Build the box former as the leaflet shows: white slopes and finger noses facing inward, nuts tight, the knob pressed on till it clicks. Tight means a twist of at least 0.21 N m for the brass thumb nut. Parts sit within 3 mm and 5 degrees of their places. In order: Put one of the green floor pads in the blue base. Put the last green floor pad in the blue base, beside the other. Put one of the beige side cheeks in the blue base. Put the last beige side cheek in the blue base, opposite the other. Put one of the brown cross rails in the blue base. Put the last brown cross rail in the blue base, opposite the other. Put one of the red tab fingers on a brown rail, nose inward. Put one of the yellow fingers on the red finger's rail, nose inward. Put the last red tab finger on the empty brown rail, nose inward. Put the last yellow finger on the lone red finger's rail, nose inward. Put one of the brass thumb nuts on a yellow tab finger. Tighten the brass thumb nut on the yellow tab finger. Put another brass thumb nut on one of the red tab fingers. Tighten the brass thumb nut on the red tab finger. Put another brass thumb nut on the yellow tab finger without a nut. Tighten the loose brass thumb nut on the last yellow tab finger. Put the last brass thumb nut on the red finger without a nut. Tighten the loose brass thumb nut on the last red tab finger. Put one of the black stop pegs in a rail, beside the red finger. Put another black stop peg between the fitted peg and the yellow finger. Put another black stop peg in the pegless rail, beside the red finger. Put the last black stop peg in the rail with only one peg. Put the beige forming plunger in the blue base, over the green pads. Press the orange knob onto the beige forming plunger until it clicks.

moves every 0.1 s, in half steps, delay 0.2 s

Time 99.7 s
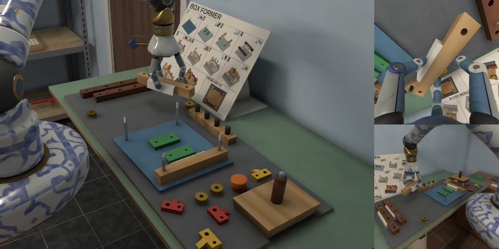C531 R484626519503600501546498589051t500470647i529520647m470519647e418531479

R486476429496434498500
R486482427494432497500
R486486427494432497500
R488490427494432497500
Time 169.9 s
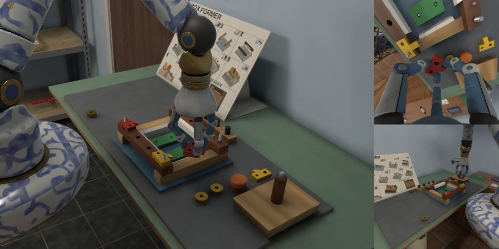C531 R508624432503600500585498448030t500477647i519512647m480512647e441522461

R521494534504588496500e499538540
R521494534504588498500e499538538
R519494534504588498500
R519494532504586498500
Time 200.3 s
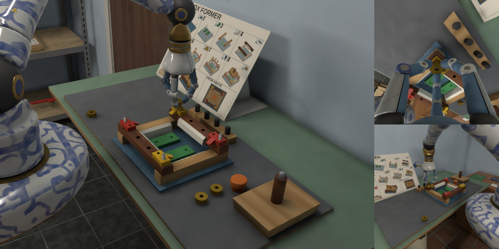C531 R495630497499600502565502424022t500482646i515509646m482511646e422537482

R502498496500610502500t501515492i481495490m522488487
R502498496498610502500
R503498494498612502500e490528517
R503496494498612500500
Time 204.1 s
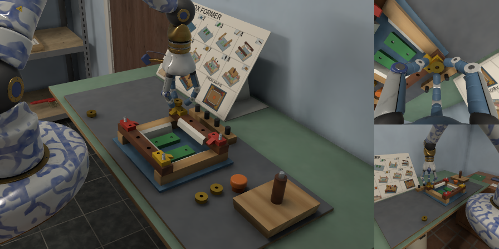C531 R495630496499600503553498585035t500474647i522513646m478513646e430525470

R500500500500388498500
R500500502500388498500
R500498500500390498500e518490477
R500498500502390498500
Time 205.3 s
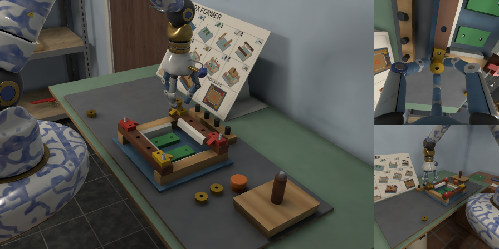C531 R495630496499600502404499471035t500474647i522513646m478513646e444519455

hold
Rt500503500i499499500m502498500
R500500498500502500500t500505500i497498500m504497500e506500495
R500502498500504500500t500505500e509500491
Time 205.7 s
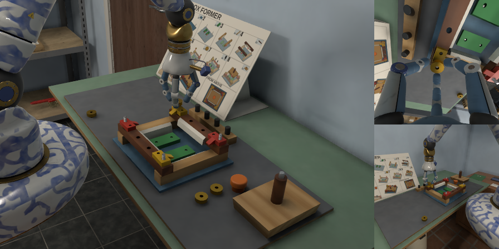C531 R495630496499600503407500464035t500474647i522513646m478513646e445518453

R500500498500508500500t500505500i497498500m504498500e506502495
R500500500500536502500t500505500i496498500m504498500
R500500500500570502500t500503500i496498500m500500499
R500500500498594502500t500504498i496498498m505496498
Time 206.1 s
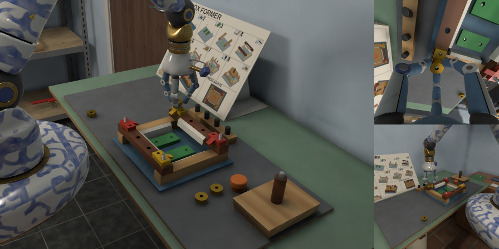C531 R495630496499600503403499476026t500480647i519511647m482511647e446518452

R500500500498604502500t500509495i488494494m512491493
R500500500500610502500t500515492i481490489m520486489
R500500500500612502500t500516492i480490488m520486488e478506524
R500498500500612502500
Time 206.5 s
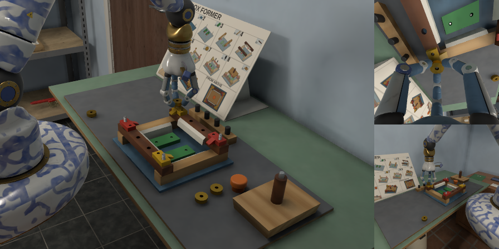C531 R495631496499600502413498549023t500482646i518510646m483511646e442519456

R500498500500612502500i480490489m518486489
R502498498500612502500e478510526
R502498498500612502500
R502498500498612502500
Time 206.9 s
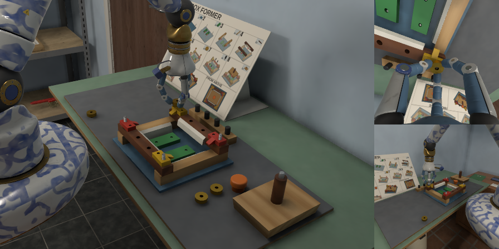C531 R495631496499600503468497595023t500482646i518510646m484511646e439520460

R502498498500610504500
R502498498500612502500e480514526
R502498498500612502500
R502498498500612502500i479491489m516485490
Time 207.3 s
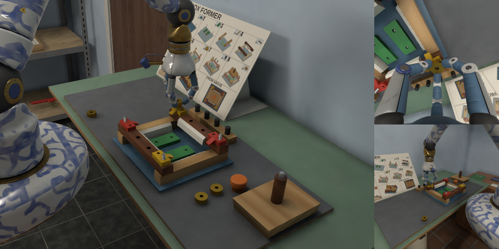C531 R495631496499600502558499581023t500482646i518510646m484511646e433523467

R502498498500614502500e479520528
R502498498498612502500
R502498496498612502500
R502498496500610502500e480524526
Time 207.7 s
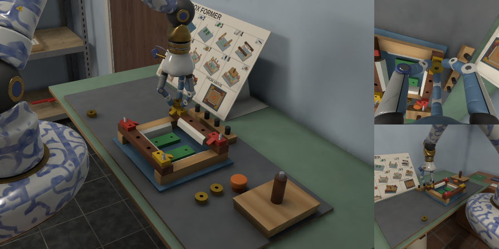C531 R495631496499600502598501521022t500481646i517510646m484510646e429526472

R502498496500610502500
R500498496500612502500i482491490
R500498496500612502500
R500498496498612502500e482530525
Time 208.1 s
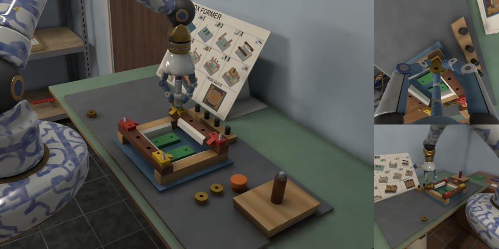C531 R495631496499600503581503442022t500480647i516510646m483509646e425532477

R500498496498612502500
R500498498500612502500
R500498496500612502500i484490490m517487489e488530521
R502498498498612502500
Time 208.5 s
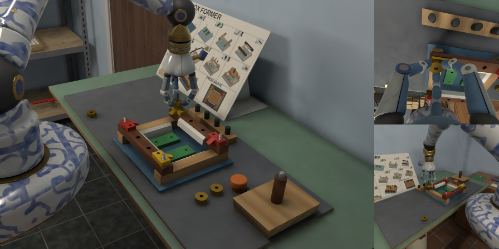C531 R495631496499600503500503400022t500480647i516510646m483509646e421538483

R502498498498612502500
R502498498500612502500e488532519
R502498498500608502500i486489491m519487489e486542523
R502498498498600502500
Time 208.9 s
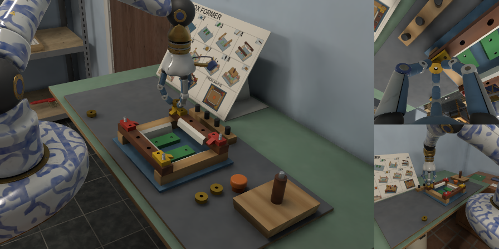C531 R495631496499600502433501426022t500480647i515510645m482509646e419543486

R502498498498584502500
R502498498500550500500
R502498498500518500500i485487491m519486488
hold
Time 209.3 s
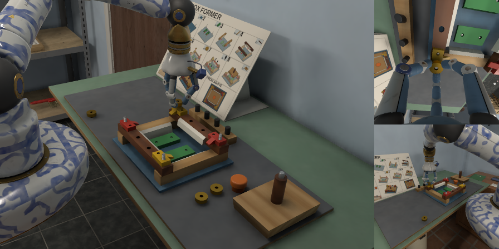C531 R495631496499600502401499487023t500481646i516511645m482510647e417551490

hold
R502498498500498500500t500512494i488490493m514489492
R502498498500490500500t500504498i496497498m505496498
R502498498500462500500t500499500i501500500m499500500e502496498
R502498498500430498500t500499500i501500500m499501500
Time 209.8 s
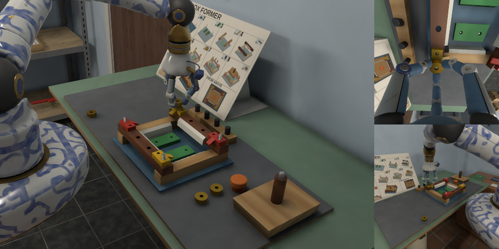C531 R495631496499600502401499487023t500481646i516511646m482510647e417550490

R502498498500404498500t500498500i502500500m499501500
R500500498500392498500t500498500i502500500m499501500e507474487
R500500498500386498500t500496500i503501500m498502499
R500500498500386498500i502501500e509474485
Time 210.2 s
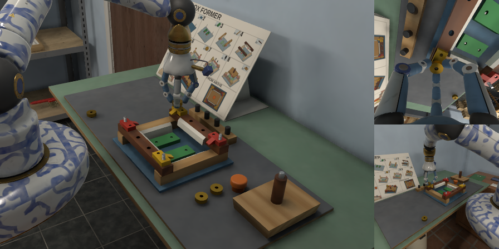C531 R496631496499600502423500437028t500478647i517512646m479511647e418546488

R500498500502388498500
R498500500502388498500i502501500e510472483
R498500500500388498500
R500500500500388498500
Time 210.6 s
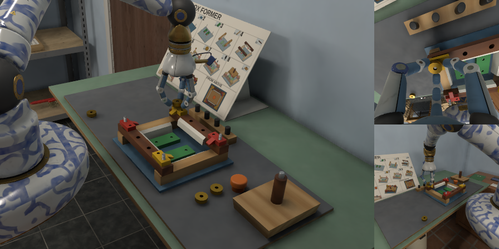C531 R496631496499600503496503400033t500475647i520512646m478513646e420540484

R500498500500388498500e516472479
R500498500502388498500
R500500500502388498500e516476477
R500500498500388498500
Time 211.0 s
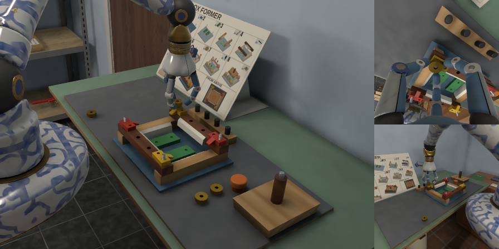C531 R495631496499600502565502424035t500475647i521513646m477513646e423535481

R500500500500388498500
R500498500500386498500e520476476
R500498500500388498500
R500500502500388498500
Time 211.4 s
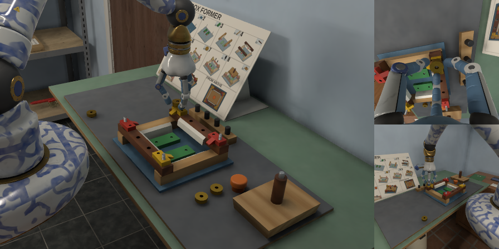C531 R495631496499600502600501509035t500475647i521513646m477513646e428529474

R500500500502388498500e520482476
R500498500502388498500
R500498500500388498500
R500498500500386498500
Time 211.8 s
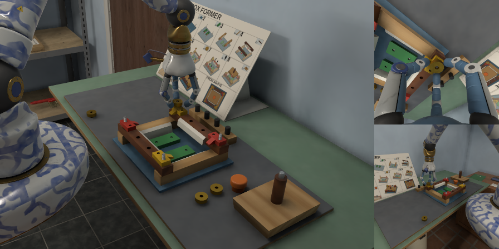C531 R495631496499600503560498580035t500475647i521513646m477513646e432524469

R500500500500388498500e520490478
R500500500500390498500
R500500500500388498500
R500498500500388498500
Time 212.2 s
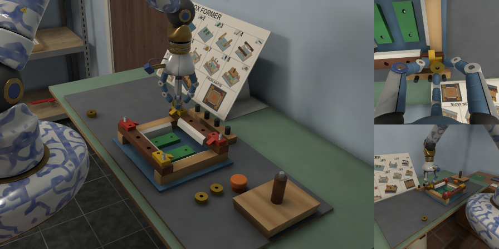C531 R495631496499600502479497598035t500475647i521513646m477513646e437521463

R500498500500388498500e518492479
R500500500502388498500
R500500500502388498500
R500500500500390498500
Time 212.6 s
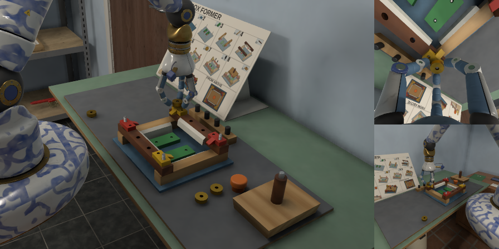C531 R495631496499600502418498558035t500475647i521513646m477513646e440520459

R500498500500400498500e515496483
R500500500500416498500e518496479
R500500500502450498500
hold
